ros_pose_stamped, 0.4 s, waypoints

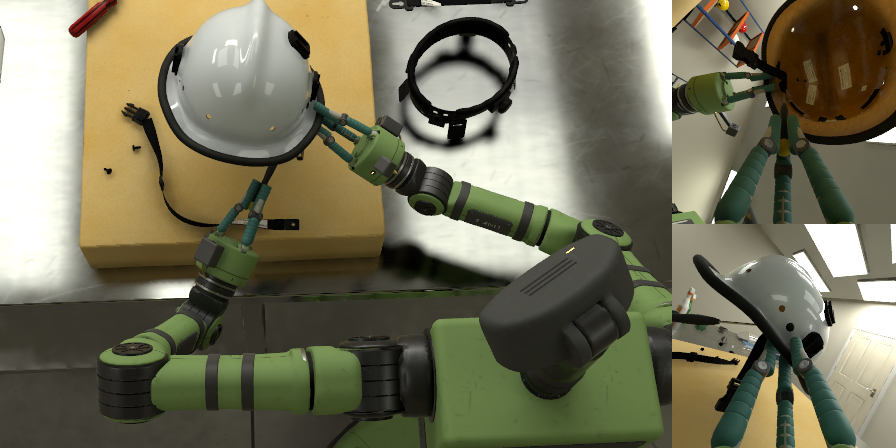R 513 262 1161, 39 81 44, 23 -55 80, 18. L 401 350 1132, 80 -46 39, 45 88 12, 10. Camera -249 333 2586, 38 -6 -92, -5 -100 4
right_pose: {position: {x: 0.5127, y: 0.2623, z: 1.1606}, orientation: {x: -0.235, y: -0.475, z: -0.848, w: 0.005}}
right_gripper: {position: 0.0181}
left_pose: {position: {x: 0.4013, y: 0.3496, z: 1.1324}, orientation: {x: 0.177, y: 0.524, z: -0.164, w: 0.817}}
left_gripper: {position: 0.0095}

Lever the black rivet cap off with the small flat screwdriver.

right_pose: {position: {x: 0.5116, y: 0.2619, z: 1.1629}, orientation: {x: -0.230, y: -0.468, z: -0.853, w: 0.004}}
right_gripper: {position: 0.0000}
left_pose: {position: {x: 0.4005, y: 0.3493, z: 1.1328}, orientation: {x: 0.176, y: 0.523, z: -0.164, w: 0.817}}
left_gripper: {position: 0.0004}
